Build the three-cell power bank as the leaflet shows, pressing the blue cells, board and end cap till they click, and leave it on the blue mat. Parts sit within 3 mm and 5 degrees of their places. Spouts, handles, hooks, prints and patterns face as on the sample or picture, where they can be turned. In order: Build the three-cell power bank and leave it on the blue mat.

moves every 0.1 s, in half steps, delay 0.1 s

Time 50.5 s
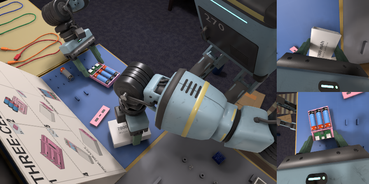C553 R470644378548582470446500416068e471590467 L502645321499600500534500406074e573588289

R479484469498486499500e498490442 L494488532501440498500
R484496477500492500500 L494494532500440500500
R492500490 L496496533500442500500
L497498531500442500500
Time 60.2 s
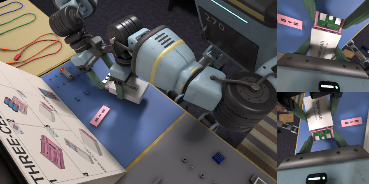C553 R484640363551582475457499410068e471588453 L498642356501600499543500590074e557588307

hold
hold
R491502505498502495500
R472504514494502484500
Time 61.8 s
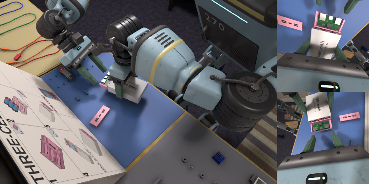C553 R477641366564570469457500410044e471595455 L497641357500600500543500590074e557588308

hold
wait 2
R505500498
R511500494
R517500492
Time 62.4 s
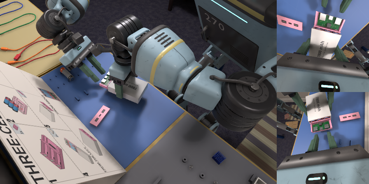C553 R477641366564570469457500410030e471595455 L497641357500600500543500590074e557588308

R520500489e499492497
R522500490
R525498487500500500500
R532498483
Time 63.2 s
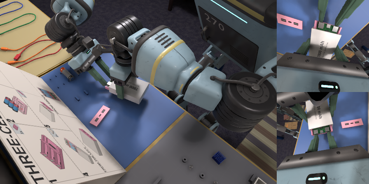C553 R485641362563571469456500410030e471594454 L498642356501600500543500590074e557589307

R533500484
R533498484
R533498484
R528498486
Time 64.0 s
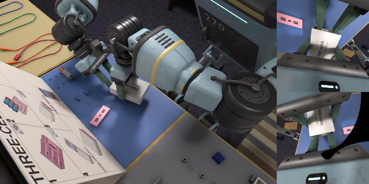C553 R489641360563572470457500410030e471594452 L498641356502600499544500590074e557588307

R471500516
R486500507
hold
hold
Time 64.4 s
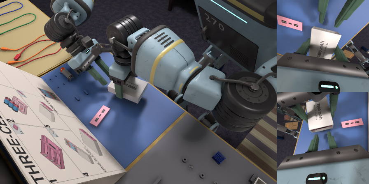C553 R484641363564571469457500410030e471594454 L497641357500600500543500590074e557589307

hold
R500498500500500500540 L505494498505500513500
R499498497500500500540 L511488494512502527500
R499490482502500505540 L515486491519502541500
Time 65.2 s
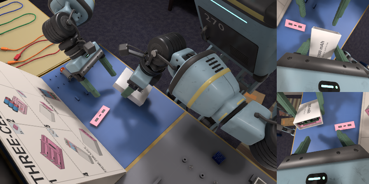C553 R483639354552582475456500410089e472590446 L501637355456587521543500590074e575596289

R486504428528504554500 L517482492527500558500
R486506434527504552500 L518490493525502551500
R487506441523504546500 L517496492521502542500
R490510454518504534500 L509506495514500528500
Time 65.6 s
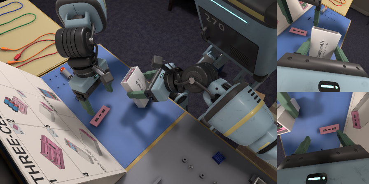C553 R480641338515599492453500412089e479578422 L505634353426557536544500590074e598609280

R493516471512502523500 L503512499509500515500
R495514487506500511500 L499510502504500506500
R500508496502500505500 L500506500
hold
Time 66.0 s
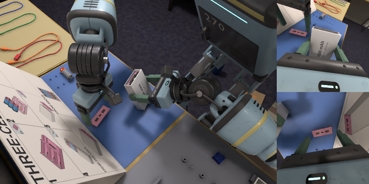C553 R479643333501600500452500412089e487576409 L505636353420547539544500590074e606616280

hold
hold
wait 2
R501516503
R502532505
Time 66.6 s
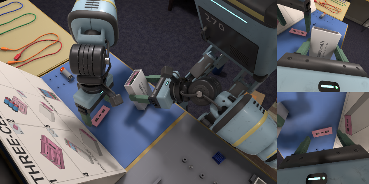C553 R479644333500600500452500412089e488576409 L506636353421547539544500590074e607616280

R501534503
R500522500
R502512501
hold
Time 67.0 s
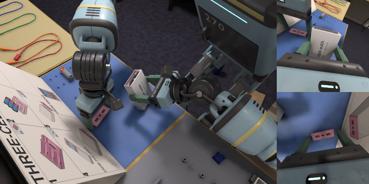C553 R479650333500600500452500412089e487579409 L505636353421547539544500590074e607616280

hold
hold
R500500500500500500477
hold
hold
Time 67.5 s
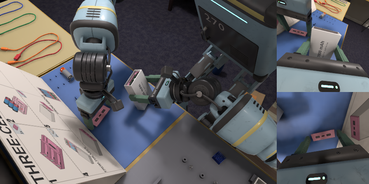C553 R479650333500600500452500412083e487580409 L506636353421547539544500590074e607616280

hold
R500496500
R500476500499500497491
R501450498497498497500
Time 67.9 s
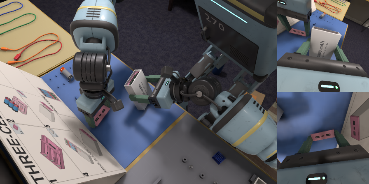C553 R479650333500600500452500412074e487580409 L506636353421547539544500590074e607616280

R503422497494498489500
R508404501491498481500
R518398513487498475500
R531406529484496471500e472462558
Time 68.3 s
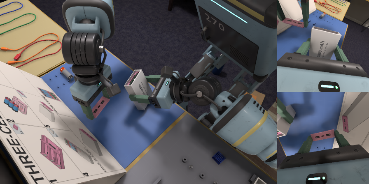C553 R480634333508600496453500412073e486573413 L506636353421547539544500590074e607616280

R547434552483496468500
R561460569483496468500
R565480575486496472500
R561492569491498476500
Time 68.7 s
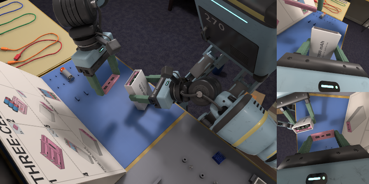C553 R489619344530594484455499411073e477569430 L506636353421547539544500590074e607616280

R549506548495498482500
R536514527496498489500
R520514509498500495500
hold
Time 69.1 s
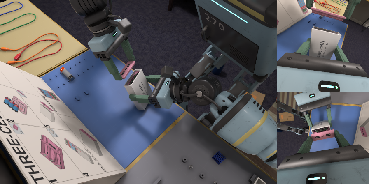C553 R500619355542589480457499410073e473573443 L506636353421547539544500590074e607616280

R502504501
hold
hold
hold
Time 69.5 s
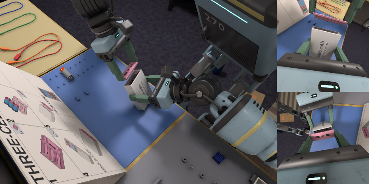C553 R501620355542588479456500410073e473573444 L506636353421547539544500590074e607616280

hold
R503508497
R509516495
R511518496
R508514497
R506512496
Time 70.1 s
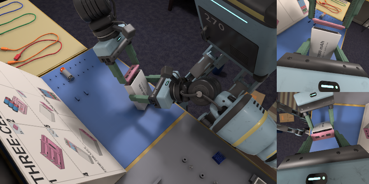C553 R502622354542588479456500410073e473575443 L506636353421547539544500590074e607616280

R506514496
R508516497
R508516497
R508520497e501504494
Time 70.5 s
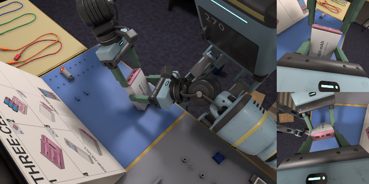C553 R504625353542588479456500410073e473576442 L506637353421547539543499590074e607616280

R511526496e501506494
R514534493e501508494
R516538494e500512496
R511528496 L497498503498502504500
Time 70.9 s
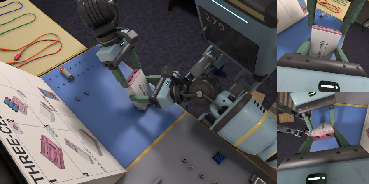C553 R504625353543588479456500410073e473575442 L506637352421548538543499590074e607616280

R503516499 L497498503
R499504502
R494494504
hold
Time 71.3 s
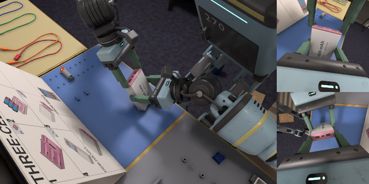C553 R504626353543588479456500410073e473575442 L506637352421548539544499590074e607616280

R497494503
hold
hold
R497496501501500498515
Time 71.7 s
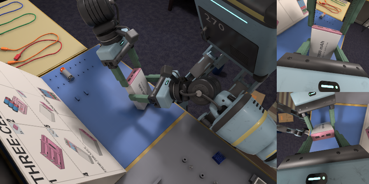C553 R503625354542588479456499410073e473575443 L505636353421547539544500590074e606616280

hold
hold
hold
R498498499 L500500500501500498500
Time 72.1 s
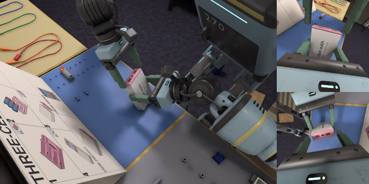C553 R503625354542588479456500410088e473575443 L506636353421547539544501590074e606616280

R489482504 L497500503496500489500
R477464512 L489502504489500480500
R454454523 L483504508483500468500
R432454533 L480510511481498459500
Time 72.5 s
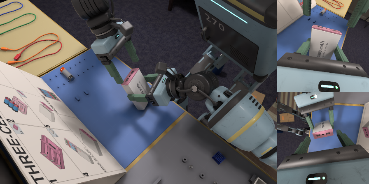C553 R499619355542588479456500410088e473573444 L504637353426557536544500590074e602613280

R418466542 L480514511478498455500e405438526
R412482544 L483516510477500454500
R418490540 L484518506477500453500
R432494533 L487522505477500453500
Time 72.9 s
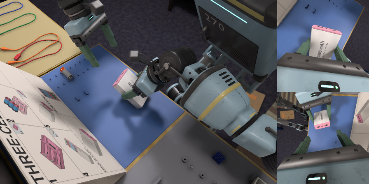C553 R481613364542588479456500410088e472572451 L500641355450584524544500590074e583601285

R452496524e499496513 L489524506478500455500e454480530
R468498517e500494509 L490526507478500455500e428470562
R486498507e500496504 L493524506479498458500e430474567
R495500502 L494520504481498465500e447486560
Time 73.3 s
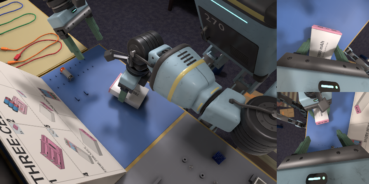C553 R472612369542588479456500410088e472572454 L497646357482598509544500590074e566594297

L497518501487500475500e465496544
L498512499492500483500
hold
hold
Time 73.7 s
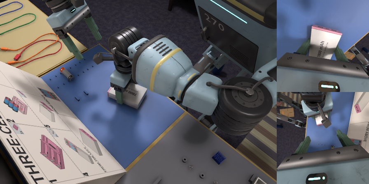C553 R471612369542588480456500410088e472572454 L497650357500600500543500590074e557592307

R500500500498500499500
hold
L500502500500500500516
hold
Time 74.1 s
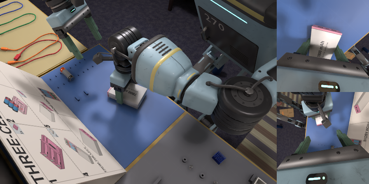C553 R471612369543588479456500410088e472572454 L497650357500600500543500590074e557592308

hold
L500500500
L500496500
L500478500
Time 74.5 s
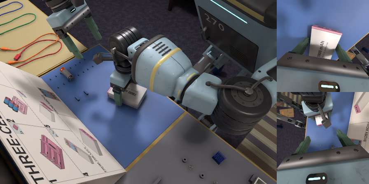C553 R471612369543588479456500410088e472572454 L497650357500600500543500590090e557592308

L503454499
L511430496
L521416492
L533424484e521456472
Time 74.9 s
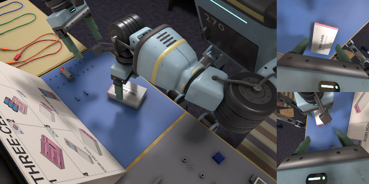C553 R471612369543588479456500410088e472572454 L498638356499600500543500590090e557588307

L542442479
L537464481
L525480489
L513488495
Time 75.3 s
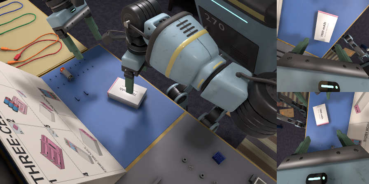C553 R471612369543588479456500410088e472572454 L507627352499600500543500590090e563581300

R500500500
hold
hold
hold
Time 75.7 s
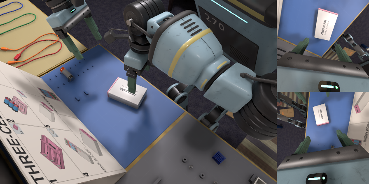C553 R471612369543588479456500410088e472572454 L507626352500600500543500590090e563580299

hold
hold
hold
hold
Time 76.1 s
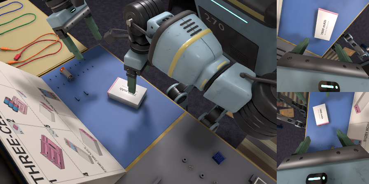C553 R471612369543588479456500410088e472572454 L507626352500600500543500590090e563580299

hold
hold
hold
hold
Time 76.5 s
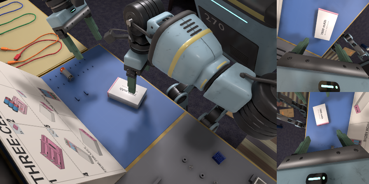C553 R471612369543588479456500410088e472572454 L507626352500600500543500590090e563580299

done
